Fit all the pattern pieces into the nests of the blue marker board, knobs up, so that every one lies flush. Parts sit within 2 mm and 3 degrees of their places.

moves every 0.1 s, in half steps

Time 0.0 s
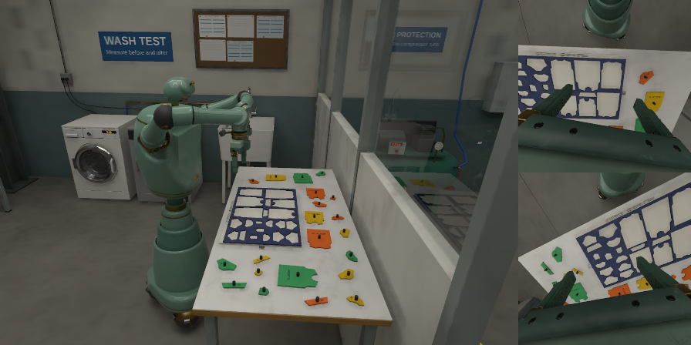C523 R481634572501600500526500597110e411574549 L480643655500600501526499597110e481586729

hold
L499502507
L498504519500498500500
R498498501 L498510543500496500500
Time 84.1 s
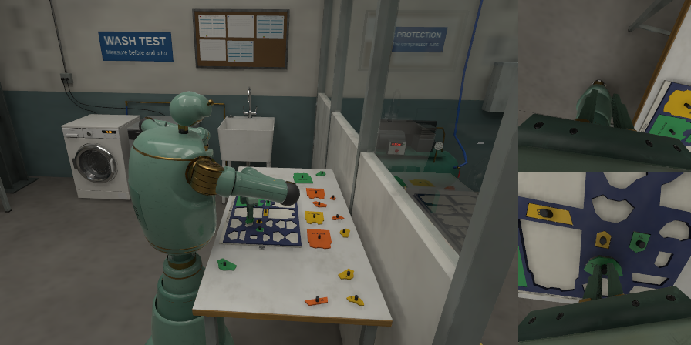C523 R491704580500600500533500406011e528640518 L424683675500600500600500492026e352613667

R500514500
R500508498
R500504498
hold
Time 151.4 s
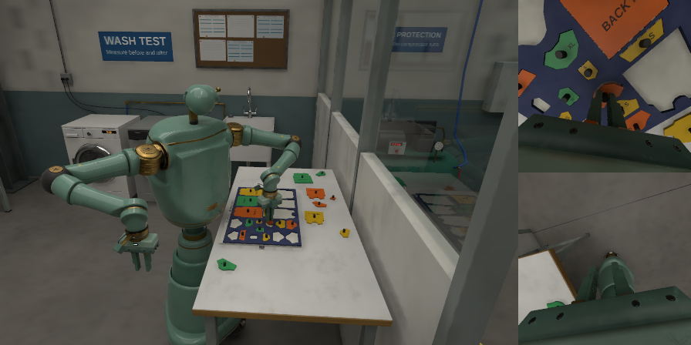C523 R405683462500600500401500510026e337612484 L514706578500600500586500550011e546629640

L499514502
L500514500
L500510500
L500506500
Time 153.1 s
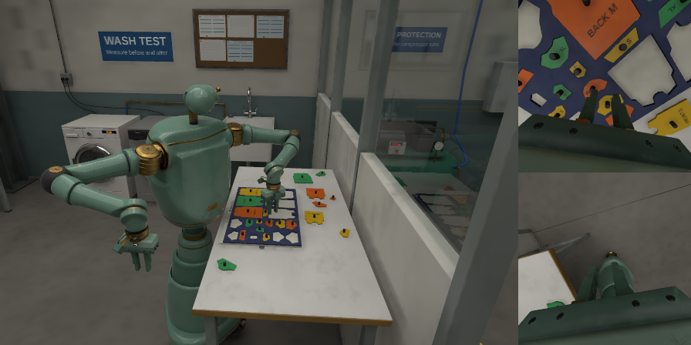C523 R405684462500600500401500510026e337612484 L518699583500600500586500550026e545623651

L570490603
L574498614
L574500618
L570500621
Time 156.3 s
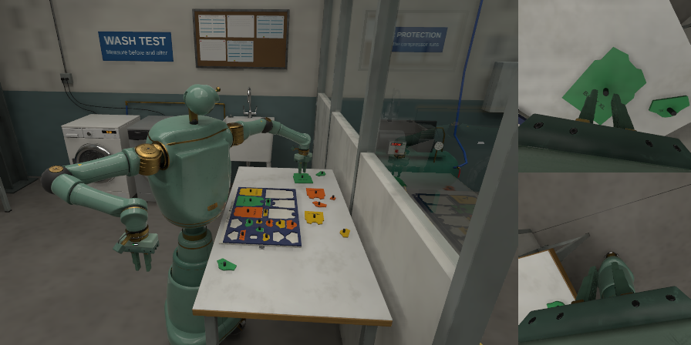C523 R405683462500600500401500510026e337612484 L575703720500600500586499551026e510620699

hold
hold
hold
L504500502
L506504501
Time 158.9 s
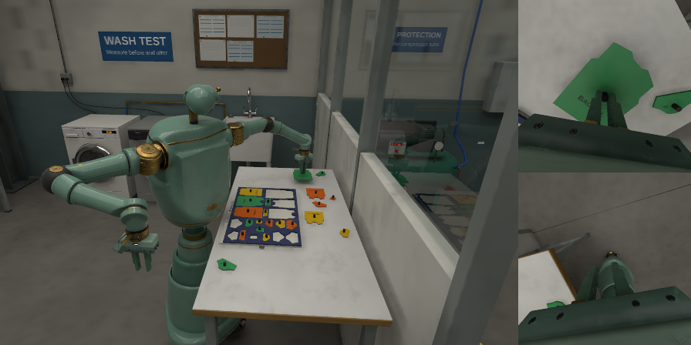C523 R405683462500600500401500510026e337612484 L575704718500600500588500548011e510618700

L457450433500562500500
L443468415500578500500
L435488400497590501500
L432500394496594503500
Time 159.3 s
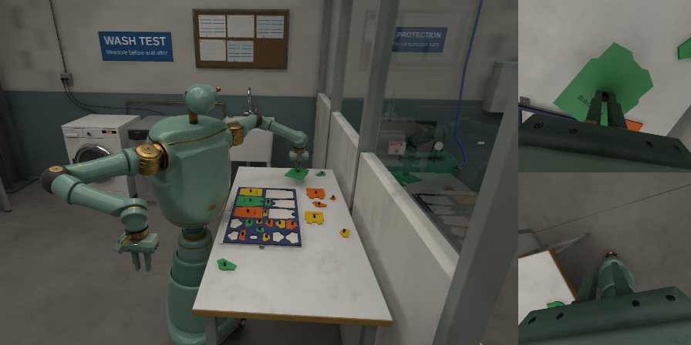C523 R405683462500600500401500510026e337612484 L563696701501600501600499493011e495614707

L430502393498596504500e456498512
L430500393498596504500e464504509
L430502393498592504500e475506506
L428504392498582504500e490502502
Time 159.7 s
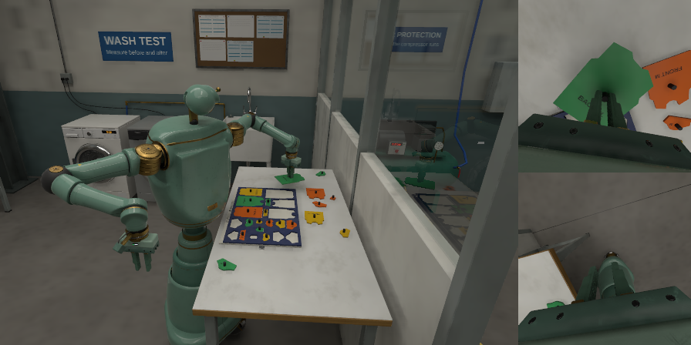C523 R405683462500600500401500510026e337612484 L549696679501600501572500431011e487614709

L430510397498566504500e503502499
L439522410496542503500e515502496
L450534425496520503500e525508494
L468534451
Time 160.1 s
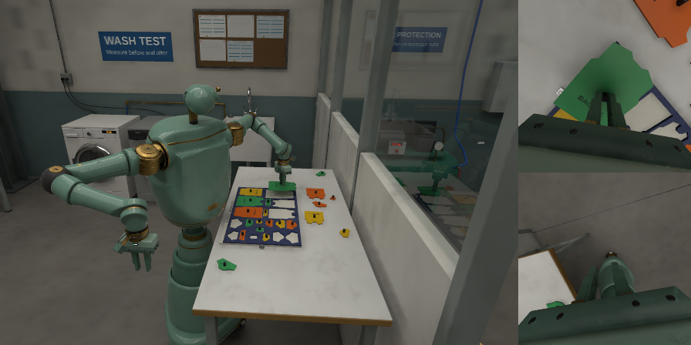C523 R405683462500600500401500510026e337612484 L536700660501600501546500411011e489615709

L485530477499502502500
L493520492
L496512498
L498506499
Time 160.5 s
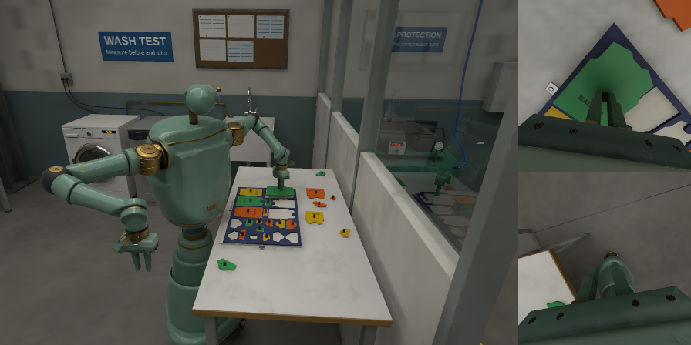C523 R405683462500600500401500510026e337612484 L534704657500600500545500411011e493616708

hold
L500500500
hold
hold
L498502499498502499500
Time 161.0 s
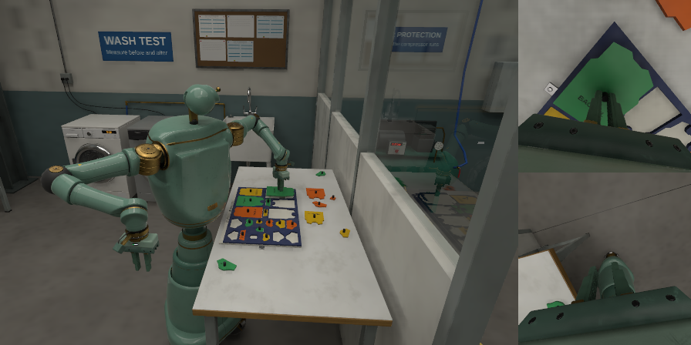C523 R405683462500600500401500510026e337612484 L534705657500600500545500411011e493616707

L496506498497502501500
L496508500
L497512501
L500514500
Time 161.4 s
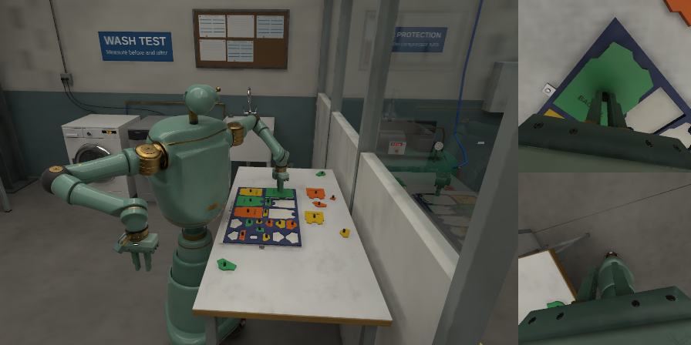C523 R405683462500600500401500510026e337612484 L533708657499600499544500410011e493616707

L500514500498500499500
L500510500
hold
hold
hold
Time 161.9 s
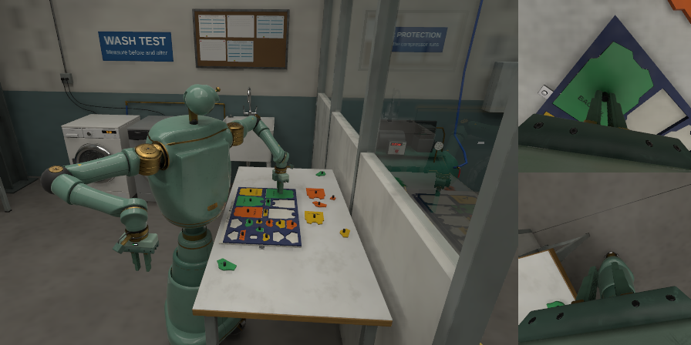C523 R405683462500600500401500510026e337612484 L533709657500600499544499410011e494616707

L500504500500500500515
hold
hold
hold
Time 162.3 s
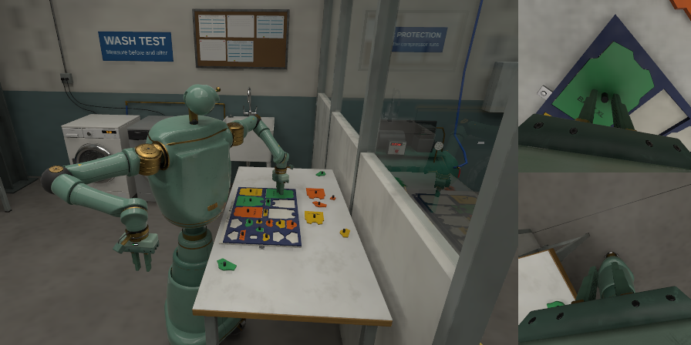C523 R405683462500600500401500510026e337612484 L534710657500600499544499410026e495617707

L499490502
L499476502e485500504
L504462497e484496506
L515452492e496498500
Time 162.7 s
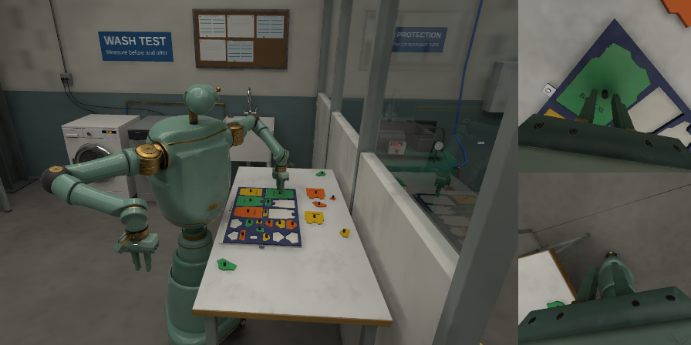C523 R405683462500600500401500510026e337612484 L534705657500600499544499410026e492616708

L534452481502502501500
L558462468500504500500
L579478456500504500500
L594490448499504502500
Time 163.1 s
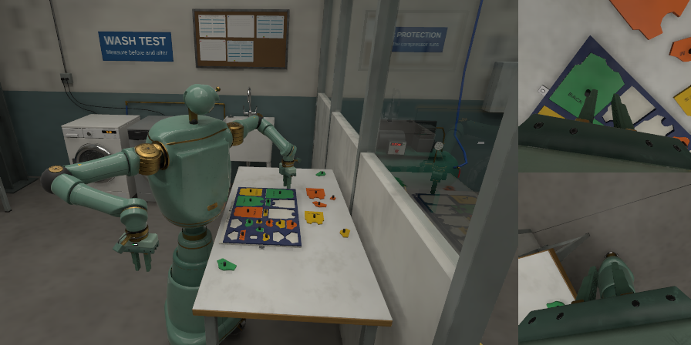C523 R405683462500600500401500510026e337612484 L545697650500600499542499409026e502615704

L600498444499506502500
L604500441500506500500
L604500441501506498500
L603500443499506497500
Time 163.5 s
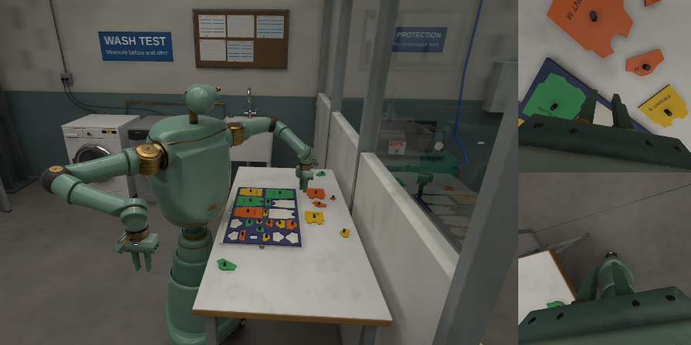C523 R405683462500600500401500510026e337612484 L564697640499600499539500408026e522617691

L594508448498504499500
L582520455500504500500
L558528468501504498500e544504441
L532528484
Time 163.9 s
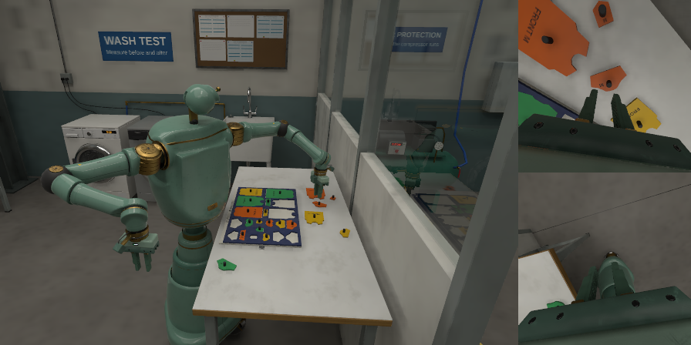C523 R405683462500600500401500510026e337612484 L582700629498600499536500407026e535618676

L513522495
L501518503
L501512503
hold
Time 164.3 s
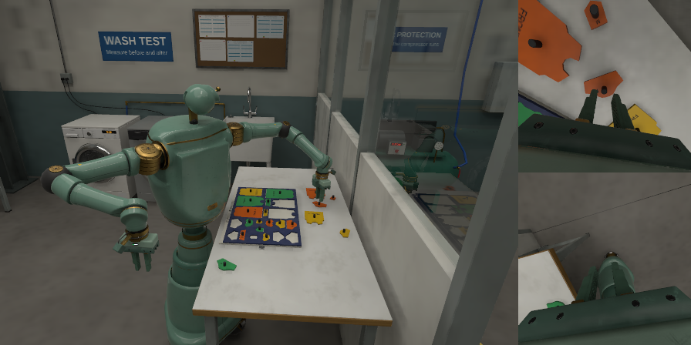C523 R405683462500600500401500510026e337612484 L585704627499600499536499407026e536619673

L500502500
hold
hold
L499506502
L501514503
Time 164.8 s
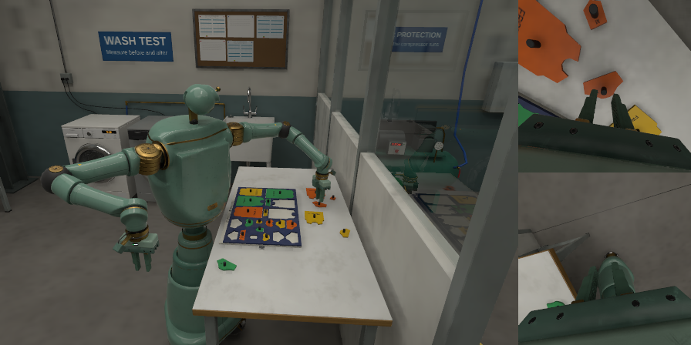C523 R405683462500600500401500510026e337612484 L585705627500600499536499407026e536619673

L502520501
L500522500
L500518500
L499512502
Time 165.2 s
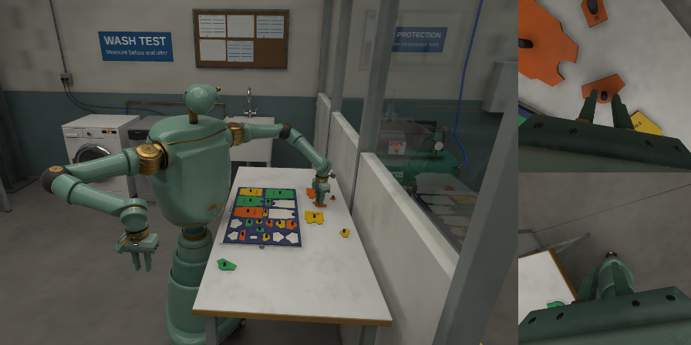C523 R405683462500600500401500510026e337612484 L585710627499600499536499407026e537621672

L500506500
hold
hold
hold
L499498502500500500474
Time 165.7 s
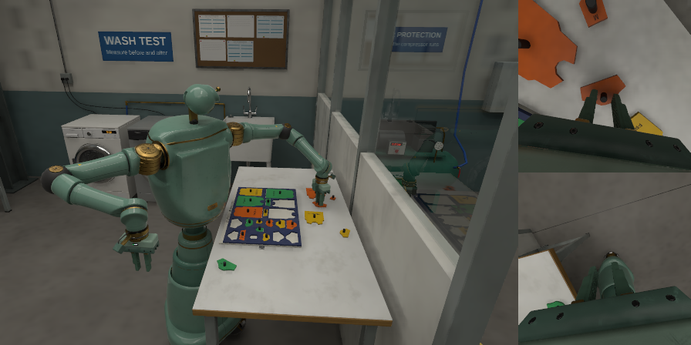C523 R405683462500600500401500510026e337612484 L585711627500600499536499407026e537621671

hold
hold
hold
L500492500
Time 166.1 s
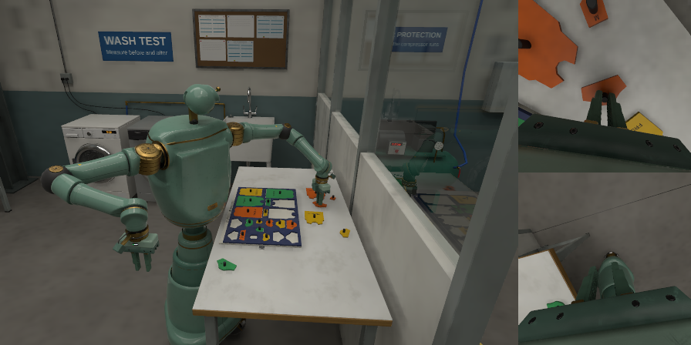C523 R405683462500600500401500510026e337612484 L585710627500600499536499407011e537621671

L500478500
L496462494500496500500
L489450486500488500500
L475448468500472500500
